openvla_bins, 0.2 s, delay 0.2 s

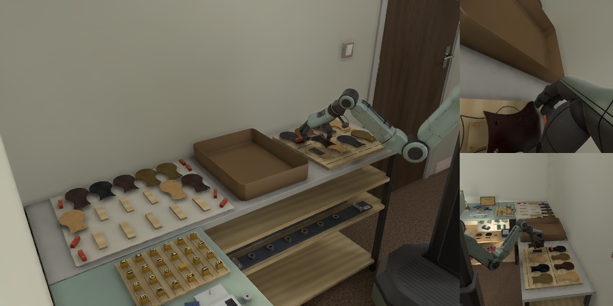R 404 -72 1850, 14 62 78, -98 -3 20, 83, tips 19 5 149, 31 108 150, 8 106 150, -13 49 78. Base. Camera 879, -2 -89 -45

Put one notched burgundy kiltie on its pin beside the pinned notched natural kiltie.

128 134 131 128 128 128 180 128 128 128 128 128 128 128 128 128 128 128 128 128 128 128
